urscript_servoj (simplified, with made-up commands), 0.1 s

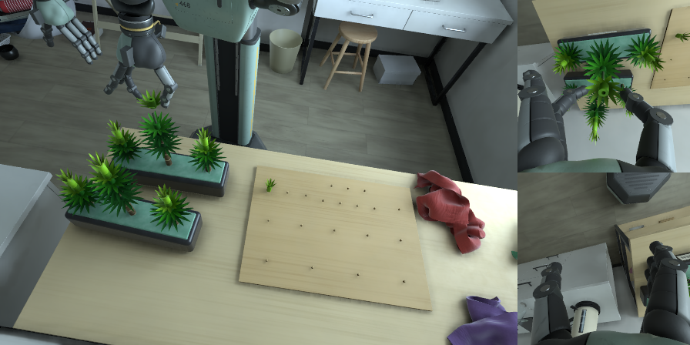R joints 154 62 -133 135 -83 30 64, 371 -319 252, 0 0 -100, 0 100 0, 126, tips 0 -75 145, 23 74 147, 0 74 147, -23 74 147. L joints 138 14 -116 97 -71 36 79, 535 56 334, 15 0 -99, 0 100 0, 48, tips 0 34 145, 23 -93 137, 0 -31 146, -23 -92 138. Torso joints 694. Base. Camera 941 411 805, -54 -11 -84, -31 95 8
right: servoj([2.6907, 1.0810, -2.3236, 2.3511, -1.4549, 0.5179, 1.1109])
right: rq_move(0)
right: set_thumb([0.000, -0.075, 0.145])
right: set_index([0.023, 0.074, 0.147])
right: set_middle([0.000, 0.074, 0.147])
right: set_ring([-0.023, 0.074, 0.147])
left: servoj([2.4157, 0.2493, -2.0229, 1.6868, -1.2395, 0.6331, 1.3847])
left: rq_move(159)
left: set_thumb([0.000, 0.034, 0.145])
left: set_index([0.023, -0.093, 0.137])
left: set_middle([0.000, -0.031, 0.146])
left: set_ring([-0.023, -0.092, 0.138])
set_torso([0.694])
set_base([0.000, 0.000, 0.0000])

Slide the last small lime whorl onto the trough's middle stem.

right: servoj([2.6901, 1.0801, -2.3234, 2.3507, -1.4544, 0.5179, 1.1113])
left: servoj([2.4039, 0.2571, -2.0231, 1.6861, -1.2299, 0.6248, 1.3852])
left: rq_move(189)
left: set_thumb([0.000, 0.032, 0.144])
left: set_index([0.023, -0.096, 0.134])
left: set_middle([0.000, -0.028, 0.146])
left: set_ring([-0.023, -0.096, 0.134])
set_base([0.000, 0.000, -0.0005])
